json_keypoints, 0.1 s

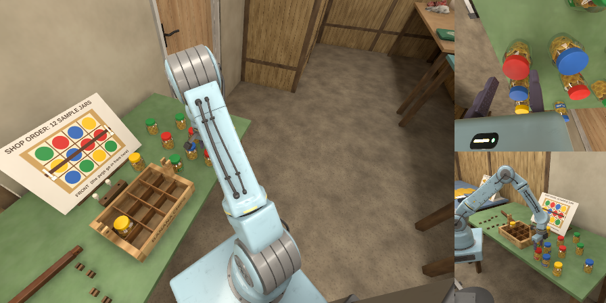R 563 -119 110, 1 0 -100, 79 61 1, 56. Base. Camera 4 140 752, 55 -38 -74, -57 -82 0
{"arm": {"points": [562.0, -119.5, 230.4, 532.6, -142.6, 110.2, 593.0, -96.1, 110.7]}, "base": [0.0, 0.0, 0.000]}

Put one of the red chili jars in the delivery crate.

{"arm": {"points": [564.2, -119.8, 215.0, 533.5, -143.2, 95.1, 593.9, -96.6, 94.8]}, "base": [0.0, 0.1, 0.000]}
